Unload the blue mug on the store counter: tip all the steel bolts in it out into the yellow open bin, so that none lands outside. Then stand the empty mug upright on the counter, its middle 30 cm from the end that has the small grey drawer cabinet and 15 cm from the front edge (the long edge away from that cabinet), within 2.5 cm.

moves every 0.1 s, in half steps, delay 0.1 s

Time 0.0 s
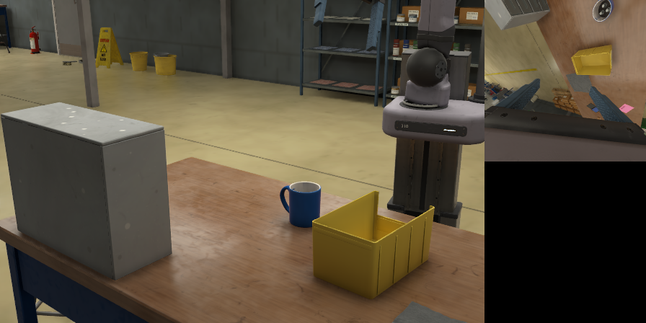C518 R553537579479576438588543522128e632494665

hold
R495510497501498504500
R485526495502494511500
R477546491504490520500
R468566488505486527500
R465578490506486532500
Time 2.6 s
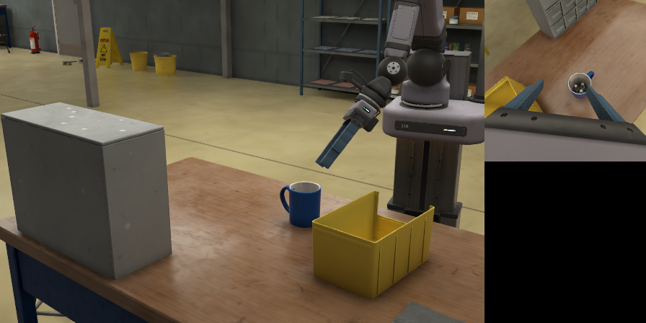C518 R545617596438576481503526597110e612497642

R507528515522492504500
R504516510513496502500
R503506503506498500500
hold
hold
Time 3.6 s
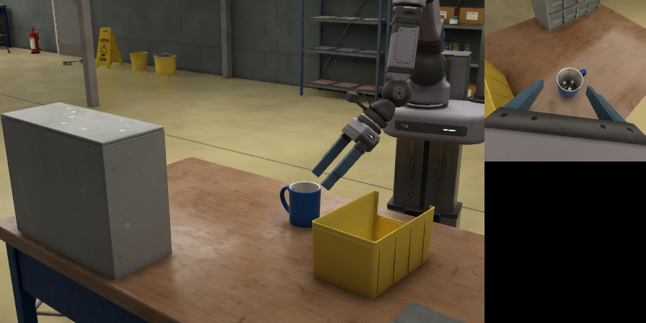C518 R543630602433574491493505600110e605503629

R453576509508494506500
R457558503503498503500
R470536499
R480524499
R489512499
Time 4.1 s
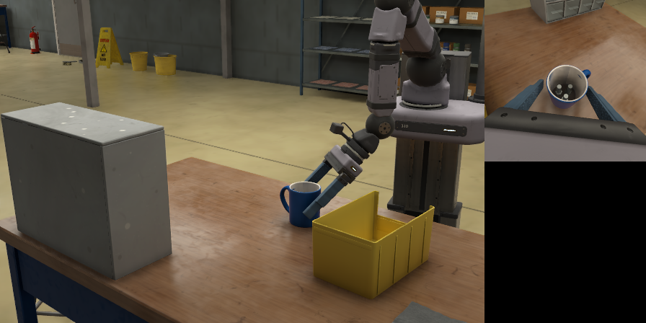C518 R533647603431572492489500599110e589519616

hold
hold
hold
hold
R500500500500500500460
R500500500500500500460
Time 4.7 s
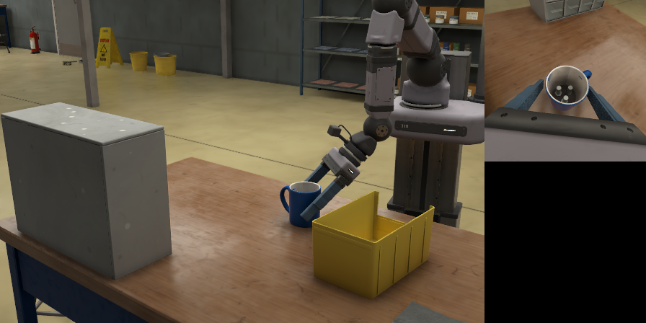C518 R532648603431572492489500599110e587521616

R500500500500500500460
R500500500500500500460
R500496500500500500490
R500474497499500498490
R502446490494500500490
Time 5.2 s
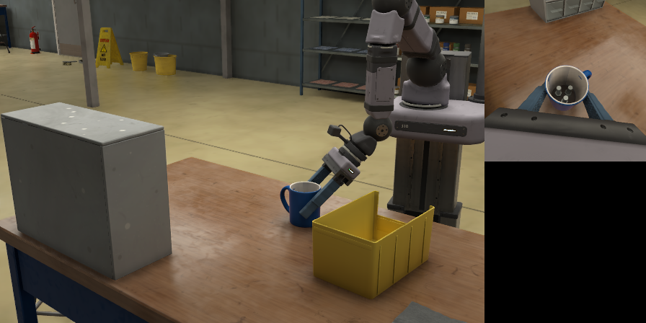C518 R532647603431572492489500599078e588521616

R509420477483502496500
R516404460471502491500
R520404440467502489500
R524414427467502489500
R525426412467502489500
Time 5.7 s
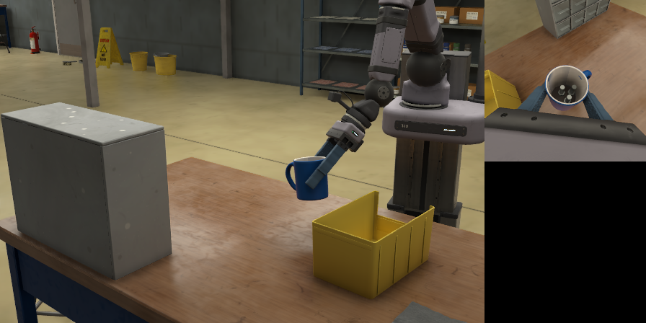C518 R535625593436573478491522597078e600504631

R528432404467502489500
R531444402468502488500
R531450399468502491500
R532458396469502492500
R533464392470500489500
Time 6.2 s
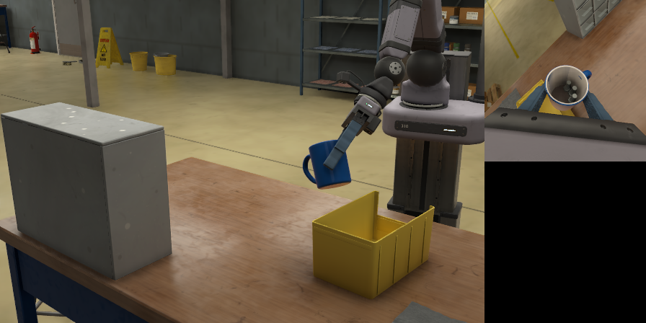C518 R543610566442570457498551586078e609499636

R535470390470500489500
R533474392470502489500
R535480390470502489500
R535486388468500491500
R535492388465500490500
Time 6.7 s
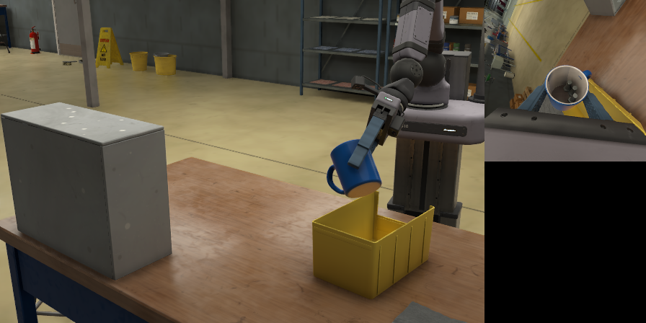C518 R553603536448561440505573569078e610503628

R533498395467502489500
R529502406470502489500
R524506427474500491500
R513504460483500496500
hold
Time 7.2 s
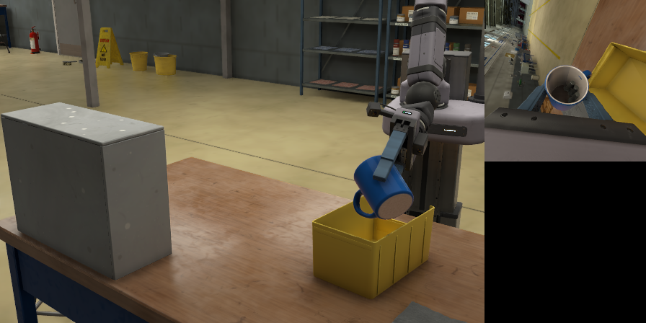C518 R560604512452547426514587547078e610512613

hold
hold
hold
hold
hold
R497498503
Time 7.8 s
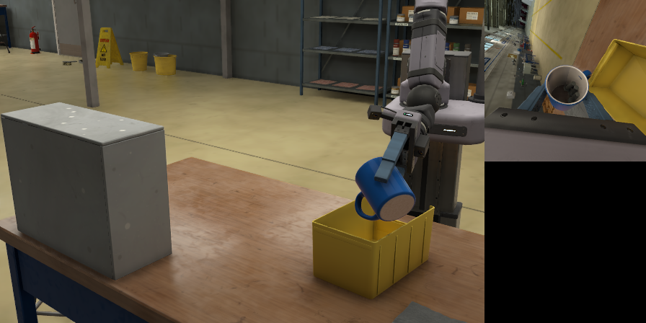C518 R560604511452546425513588546078e610513612

hold
hold
hold
R500496503488502492500
R500496503475502487500
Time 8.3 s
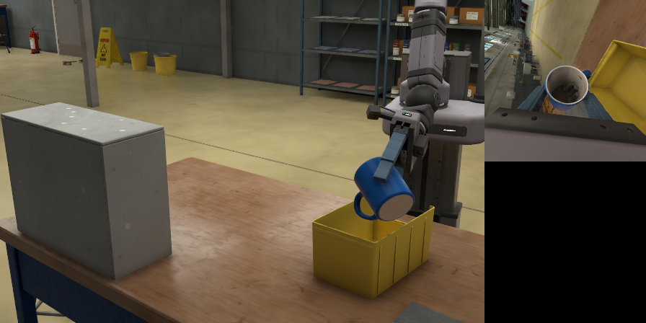C518 R560604511452546425513588546078e610513612

R500496506471502485500
R501496507469502482500
R499496508467502481500
R498498510469502482500
R495496510470502481500
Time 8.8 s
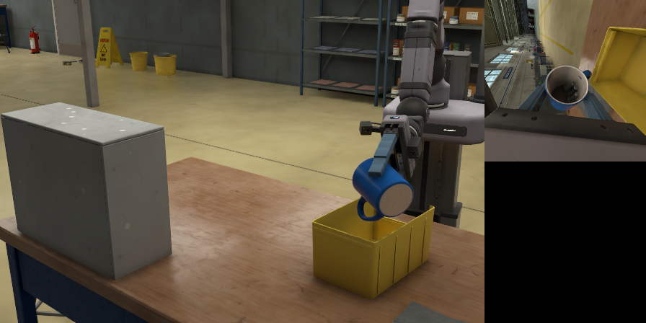C518 R560603513457532416528594521078e606515611

R495496510467502481500
R495496512467504481500
R495496512469504482500
R495494512469504482500
R495492515467502481500
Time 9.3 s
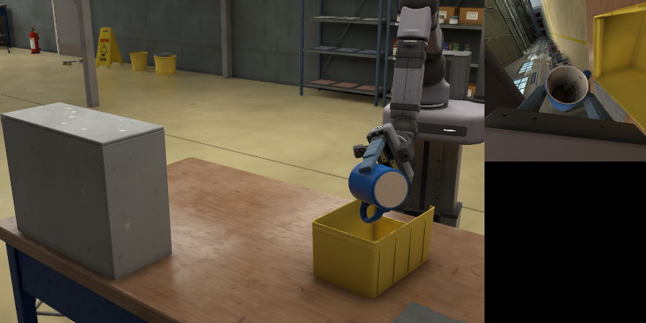C518 R558602516458514410545589493078e601522606

R493488517467502481500
R493488517469504482500
R496488514471502485500
R499490511477502488500
R498494507486502493500
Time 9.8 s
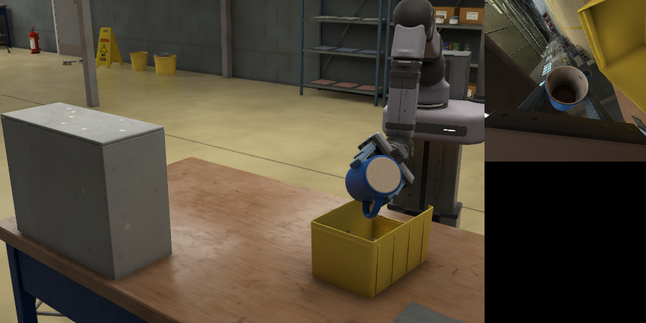C518 R557600520457494410558574467078e597530602

hold
R500498500
hold
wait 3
R502498499
hold
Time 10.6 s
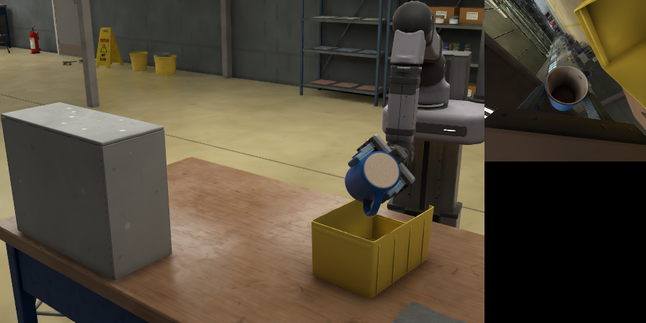C518 R557599521456490411560571462078e597532601

hold
hold
R500500500509498508500
R501500502520498514500
R498500504527498519500
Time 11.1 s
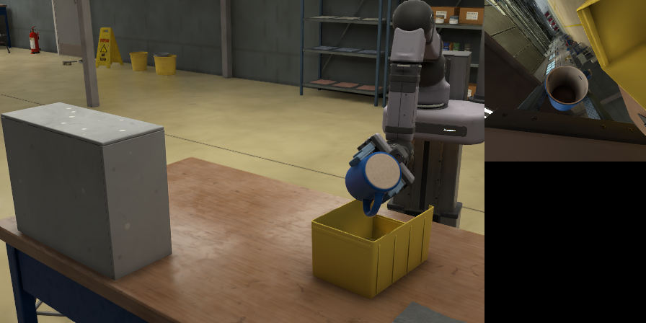C518 R557599520457493410557575467078e597531602

R497502508531498521500
R487502525531500521500
R479502542533500519500
R467502563533500519500
R457502579533502519500
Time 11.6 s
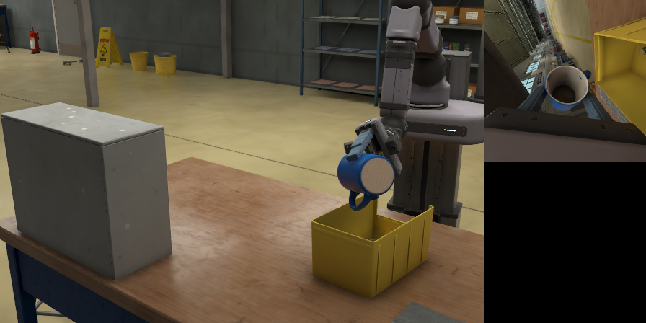C518 R554600527457512410542590492078e597520610

R451502590533502517500
R449504597532504515500
R447510601530504516500
R446516600529502515500
R443520599529504512500
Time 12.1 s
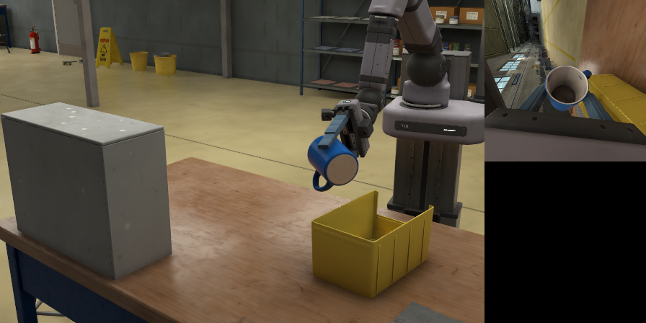C518 R540601553452531418527594519078e594508628

R445522601529504512500
R447522601529504512500
R447522601529504512500
R446520600529504512500
R445520601529504512500
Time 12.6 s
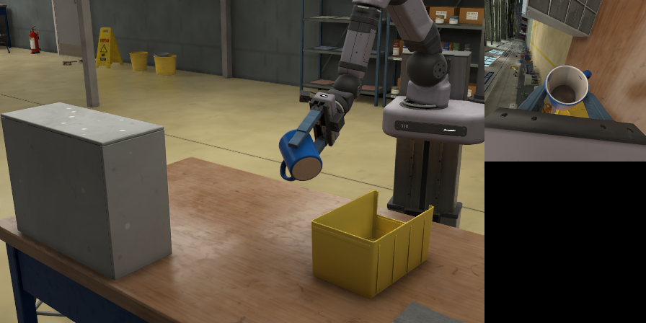C518 R526608581446546430518588544078e590504642

R446518602529504512500
R446518602530504511500
R446518602532504509500
R446520602532506509500
R444522604532506509500
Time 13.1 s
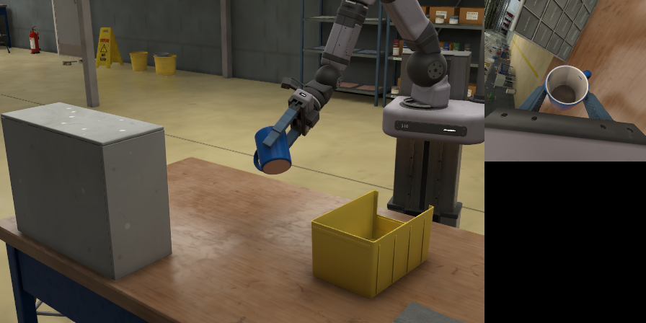C518 R511613609439558446511574567078e588503652

R447522604533504508500
R449524603535504510500
R449526600536504508500
R449528600538504507500
R450530599538504507500
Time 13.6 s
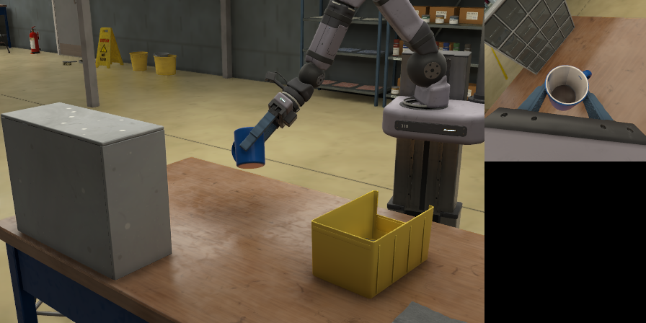C518 R496620637433567469508549587078e584506659

R452534594538502504500
R457538588539502503500
R460542579539502503500
R465546570538500501500
R473558558531500499500
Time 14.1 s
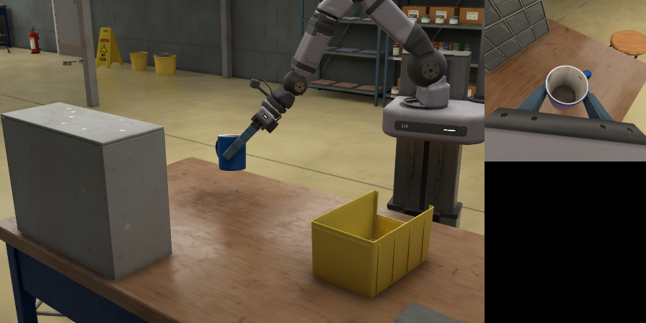C518 R484630661430571495508515599078e574513662

R481568545524500500500
R490564525514500501500
R495552507
R499534498
R502518499
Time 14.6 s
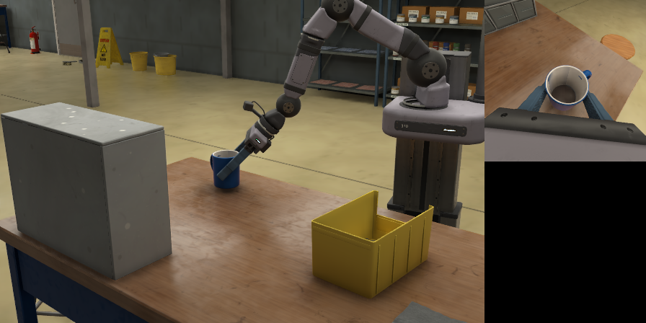C518 R481646669430572505508500600078e563525663

R502508499
hold
hold
hold
R500500500500500500536
hold
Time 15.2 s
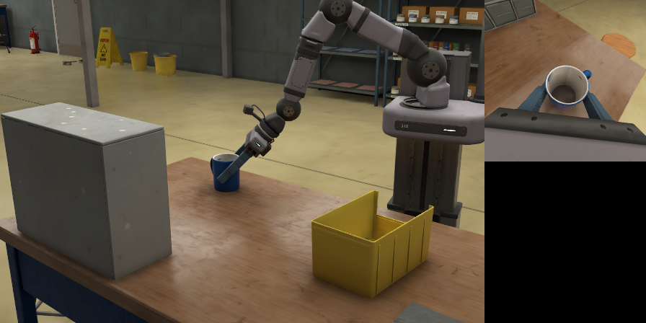C518 R481648669430572505508500600078e562527663

hold
hold
R510492499
R523478499
R539456496
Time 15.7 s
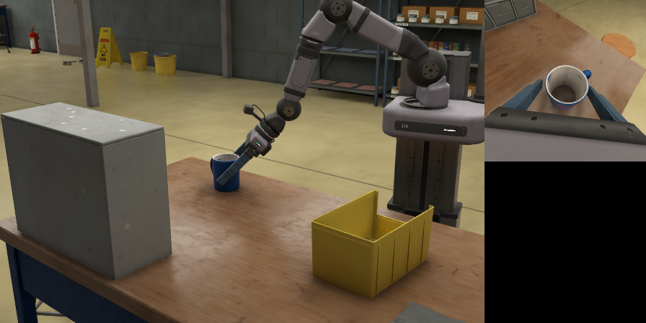C518 R481647669430572505508500600114e563527663

R553434497
R560422496
R560418496
R550424496
R537436497
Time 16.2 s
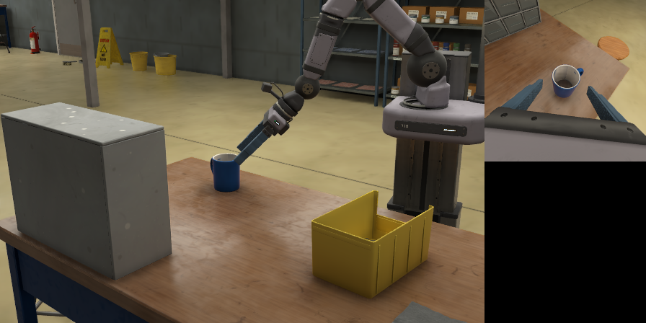C518 R495630668430571505508500600114e578510662

R524456497
R510482499
hold
hold
hold
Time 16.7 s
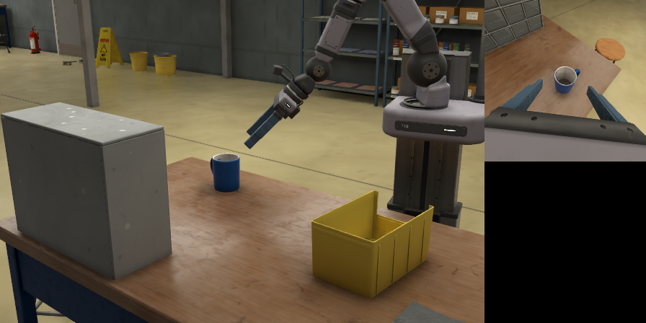C518 R501620668430572505508500600114e589503662

hold
hold
hold
hold
hold
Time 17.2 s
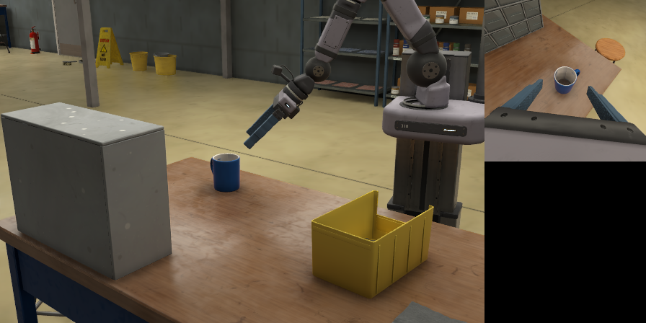C518 R501620668430572505508500600114e589503662

hold
hold
hold
hold
hold
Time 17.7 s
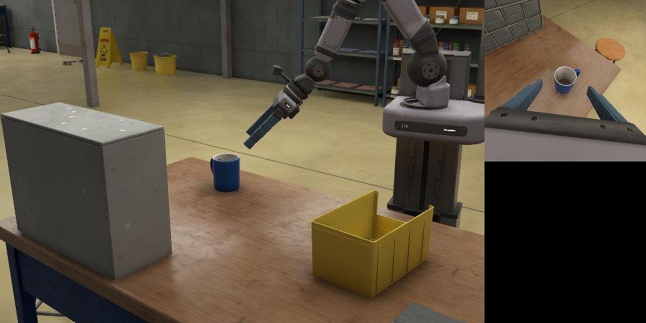C518 R501620668430572505508500600114e589503662

done
